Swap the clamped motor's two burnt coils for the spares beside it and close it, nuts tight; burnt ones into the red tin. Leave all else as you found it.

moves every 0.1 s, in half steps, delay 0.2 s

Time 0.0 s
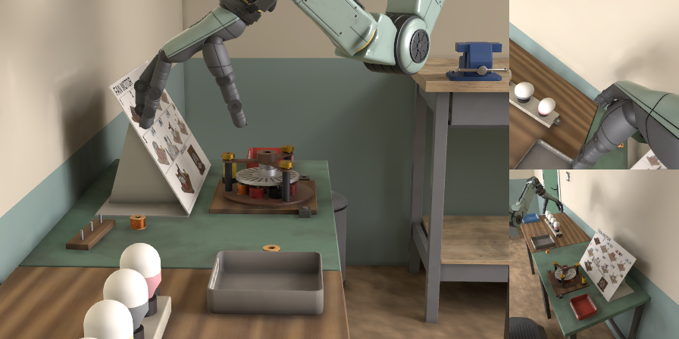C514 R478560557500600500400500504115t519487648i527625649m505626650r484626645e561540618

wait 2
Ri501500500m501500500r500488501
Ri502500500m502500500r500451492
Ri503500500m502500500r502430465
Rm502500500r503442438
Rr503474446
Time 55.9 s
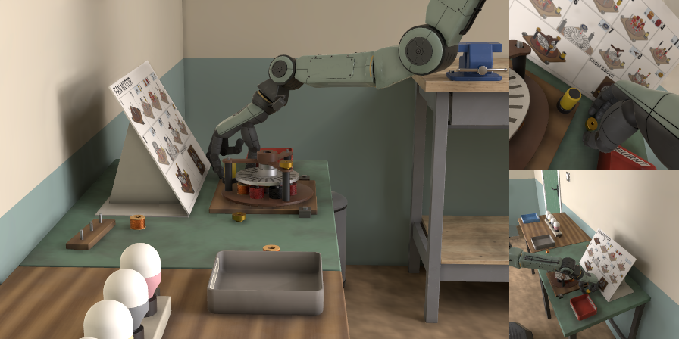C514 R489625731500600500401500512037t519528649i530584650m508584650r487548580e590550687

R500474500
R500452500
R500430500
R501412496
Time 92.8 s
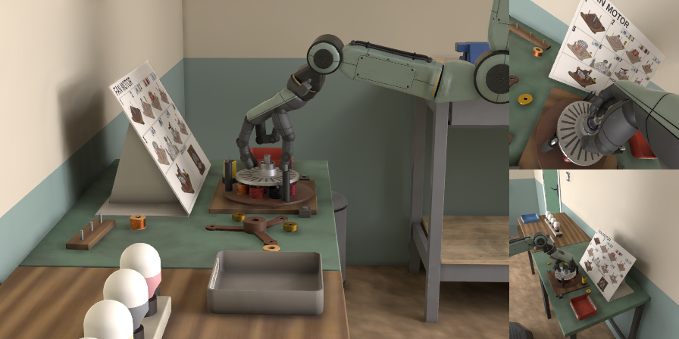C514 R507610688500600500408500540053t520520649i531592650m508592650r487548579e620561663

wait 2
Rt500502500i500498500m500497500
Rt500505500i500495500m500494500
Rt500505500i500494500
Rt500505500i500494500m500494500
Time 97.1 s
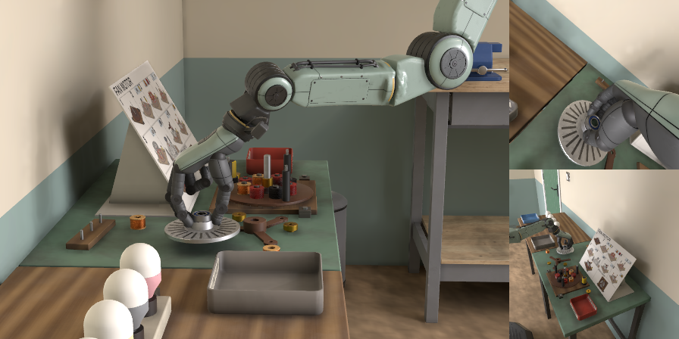C514 R477618614501600500400501506030t520530649i532579650m507580650r487552567e587551646

R500514502
hold
hold
hold
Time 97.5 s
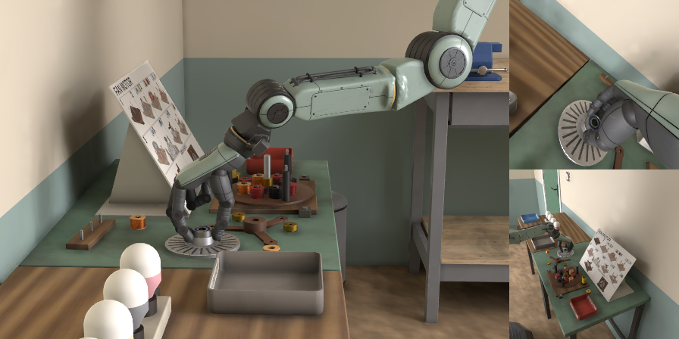C514 R477623614500600500400500506030t520530649i532579650m507580650r487552567e587551646

hold
Rt500509498i499496499m500495498
Rt500501500i500499500m500499500
Rt500499500i500501500m500501500
hold
Rt500500499i500501500m500501500
Rt500499500i500501500m500501500
Rt500496500i500506500m500505500r500500501
Rt500492500i499510500m500509499r500498505
Rt500492500i499510500m501509499r500499506
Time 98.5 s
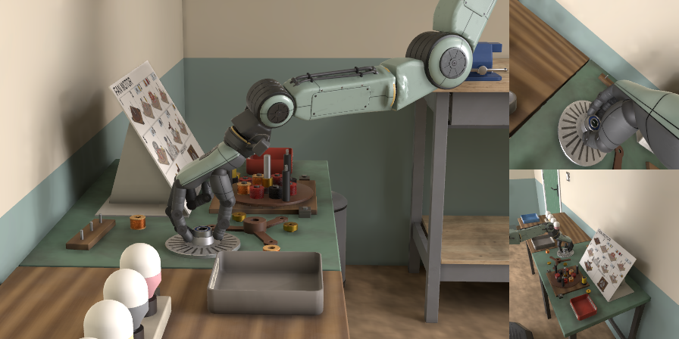C514 R477623614500600500400500506035t520527649i532581650m507582651r487552567e587551646

Rt500496500r500499506
Rr500499506
Rr500499505
Rr500498504
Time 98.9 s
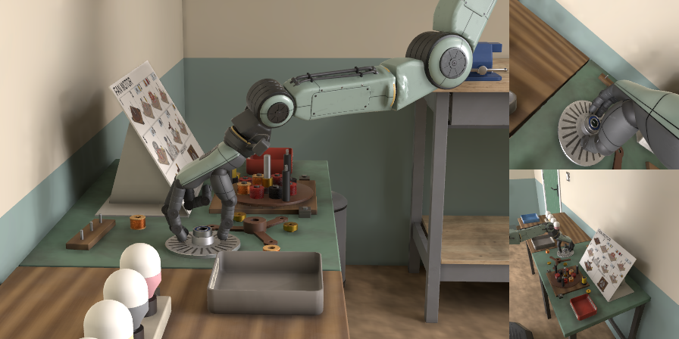C514 R477623614500600500400500506053t520520649i531592650m508592650r487550574e587551646

hold
Rr500499502
Rr500500501
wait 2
R500494500
R500482500
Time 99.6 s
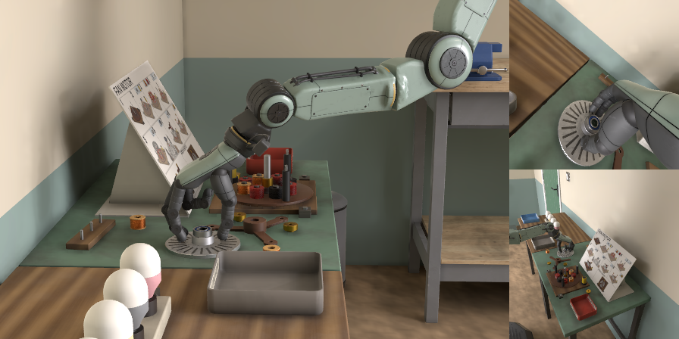C514 R477623614500600500400500506053t520520649i531592650m508592650r487548580e587551646

R500466500
R500450500
R500448500
R500458500
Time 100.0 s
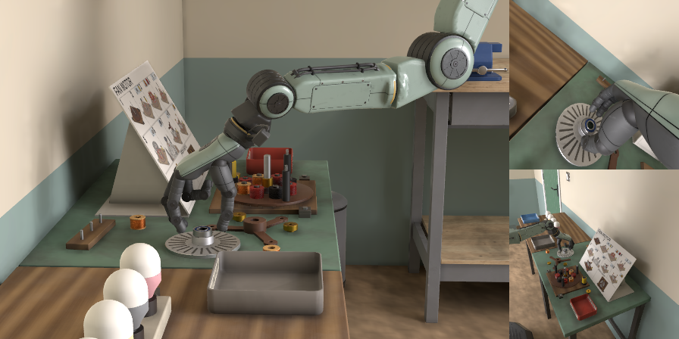C514 R477618614500600500400500506053t520520649i531592650m508592650r487548580e587551647

R500474500
R500490500
hold
hold
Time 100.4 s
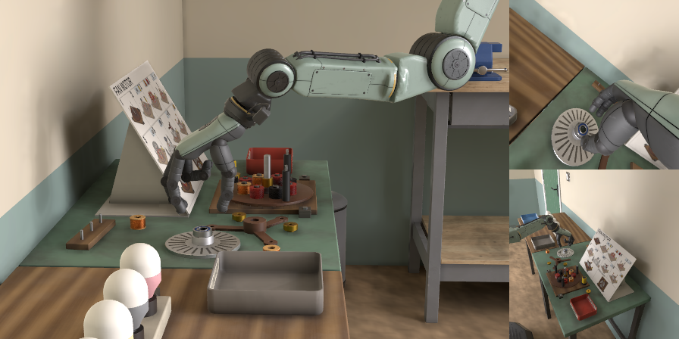C514 R477610614500600500400500506053t520520649i531592650m508592650r487548580e588551647

Rt500499500i500502500m500499500
Rt500492502i498510502m499489496
Rt499481501i494521501m498470476
Rt500473499i492524499m499463453
Rt500476497i493521496m501477454
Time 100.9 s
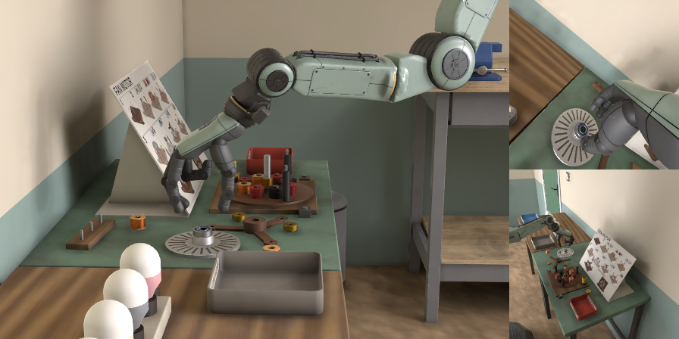C514 R477610614500600500400500506058t520515650i530599652m507584646r487548580e588551647

Ri494512497m501493469
Rm501499487
Rm500499494
Rm500499497
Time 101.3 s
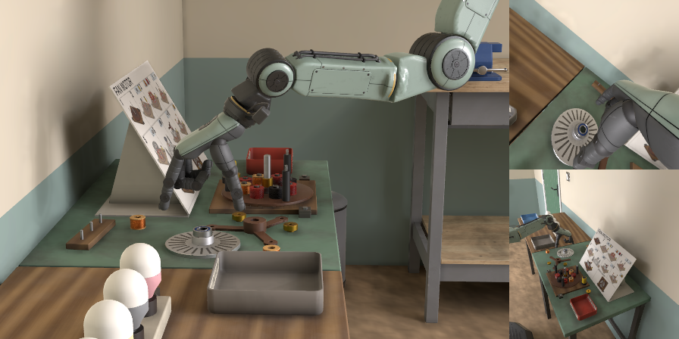C514 R477610614500600500400500506082t519488648i520625648m507554594r487548580e588551647

R500492500t500508501i500497501
R500482500t500512502i500494502
R503464503500498500500t500514501i500491501
R504444509t500512500i500489501
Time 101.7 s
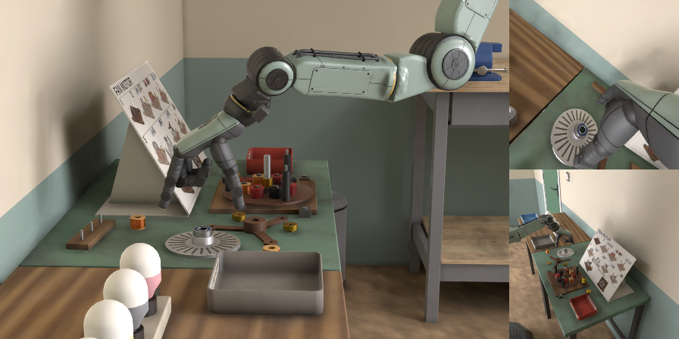C514 R477608614500600500400500506077t520492648i519623649m508552590r487548580e588551647

R514446526505494503500t500510500i500490500
R530466551509488504500t500510500i500490500
R546486578511482506500t500510500i500490500
R556498598514478509500t500511500i500490500
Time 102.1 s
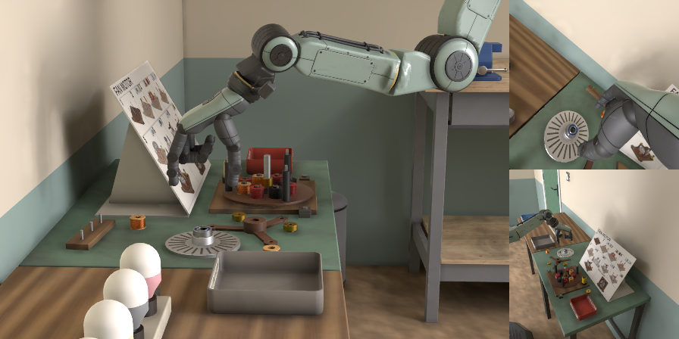C514 R479598618498600502400498502054t520507649i519610650m508552590r487548580e590552648

R565502609517474511500t500510500i500490500
R568502614517474511500t500509500i500490500
R568504614517474511500t500509500i500489500
R566504613516474509500t500508500i500489500
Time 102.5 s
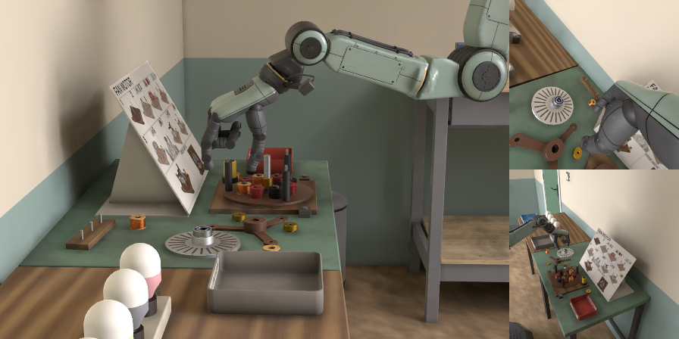C514 R491597641489599512402492483035t520520649i519596650m508552590r487548580e607558657

R563504609516476509500t500500499i500497499
R560504604516478509500t501507498i501491498m500500498r500500498
R558504598516478509500t500501500i500496500m500501500r500501500
R553504591516480507500i500499500
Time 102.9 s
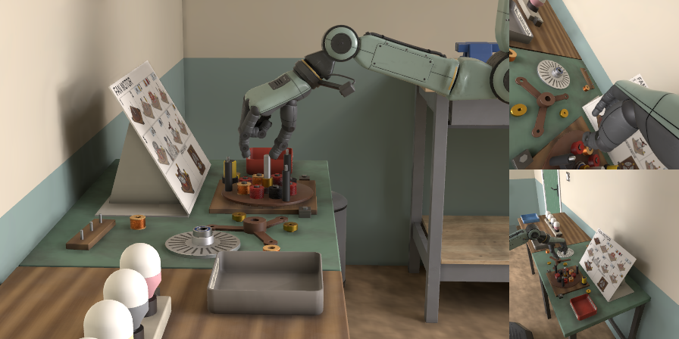C514 R505597666478596520408487464023t520527648i520586650m508552590r487548580e626561662

R549504585514482507500t500507499i501493499m500500498r500500498
R543504573511484506500t500501500i500499500m500500501r500499500
R531502557509488504500t500504499i500495499m500499500r500500499
R518500535507492503500t500496501i499503501m500500502r500500502
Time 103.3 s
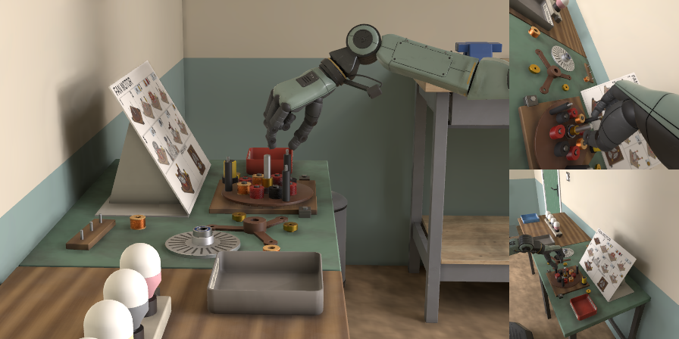C514 R517598685468591526416485448014t520533648i521580649m508553588r487549578e636560659

R507500513r500500501
hold
hold
R500504500
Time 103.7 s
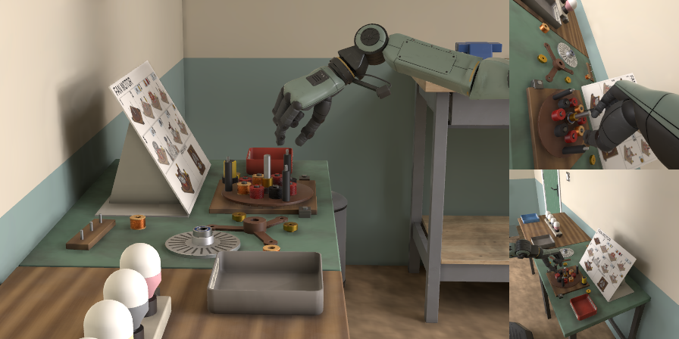C514 R520597692465590527419485444018t520530649i520582650m508552589r487548580e637560657

R500516500
R500532500
R500552500
R500564500
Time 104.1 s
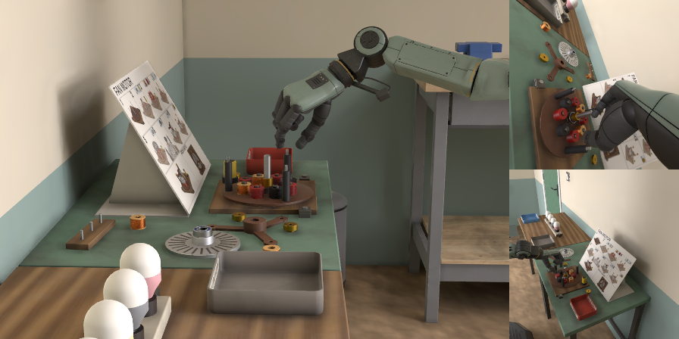C514 R520600692465590527419486444018t520530649i520583650m508552589r487548580e637560657

R500560500
R502548500
R502534500
R500526500
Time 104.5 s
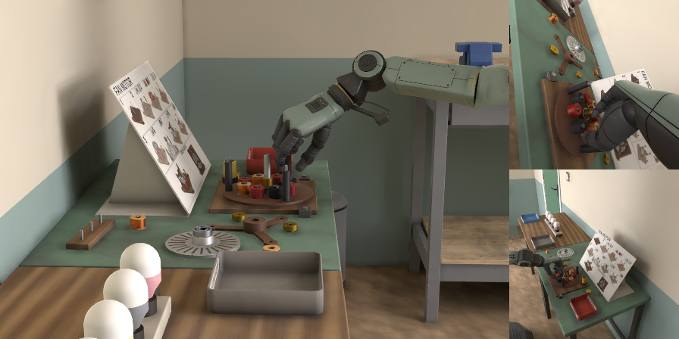C514 R520613692465590527419486444018t520529649i520583650m508552589r487548580e638560657

R500522500
R500518500
R500512500
hold
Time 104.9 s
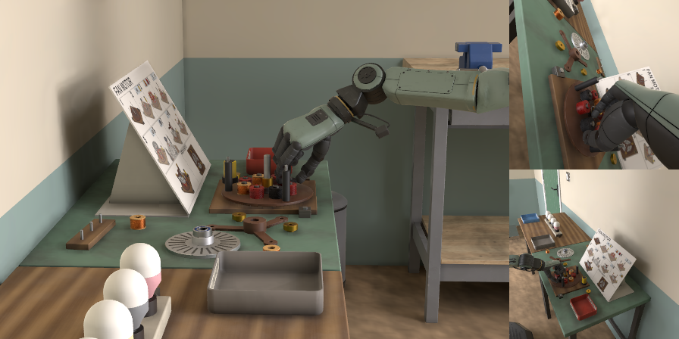C514 R520619692465590527419486444018t520529649i520583650m508552589r487548580e637560657

hold
Rt500504500i500496500
Rt500505500i500495500
Rt500505500i500494500
Rt501505500i501494500
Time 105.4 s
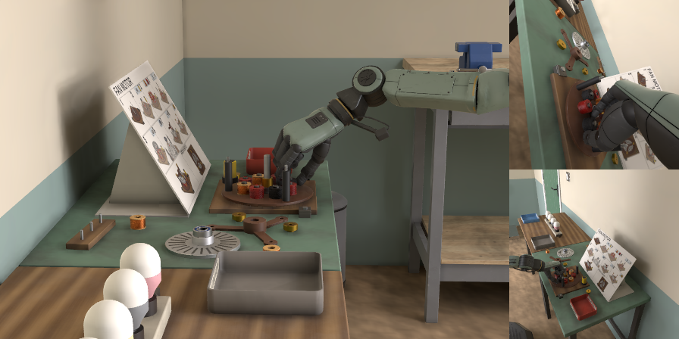C514 R520620692465590527419486444018t519530649i520582650m508552589r487548580e637560657

Rt501505499i501494499m500500499r500500499
Rt501510497i501490497m500500496r500500497
Rt501508498i501492497r500500496
Rt501506498i501494498m500500496r500500496
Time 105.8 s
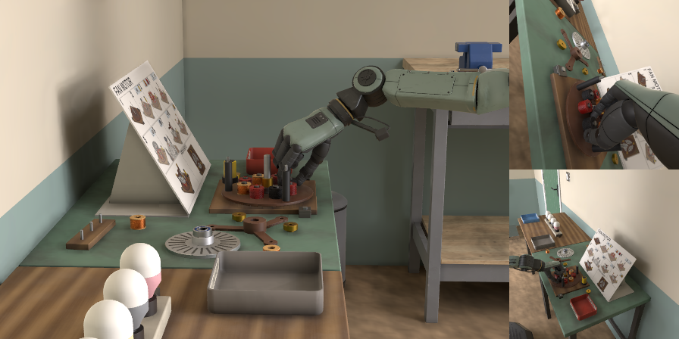C514 R520620692465590527419486444013t519533649i521578651m508552589r487548579e637560657

Rm500500496r500500497
Rt501506499m500500496r500500497
R500494500m500500496r500500497
R500484500m500500496r500501497
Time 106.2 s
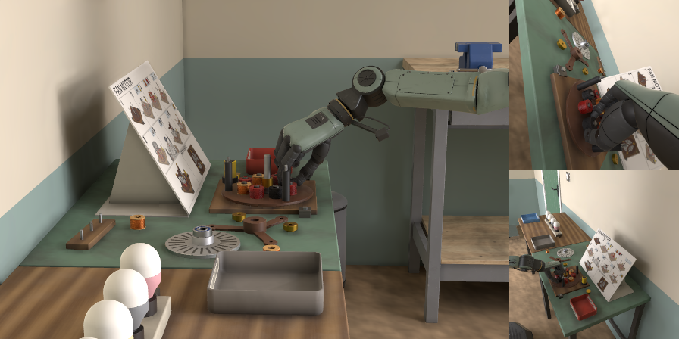C514 R520620692465590527419486444012t519534648i521578650m508553584r487548575e637560657

R500476500
R500468500m500501497r500501498
R500454500t500507498r500501498
R500436500t500509498i501492498m500501498r500501498
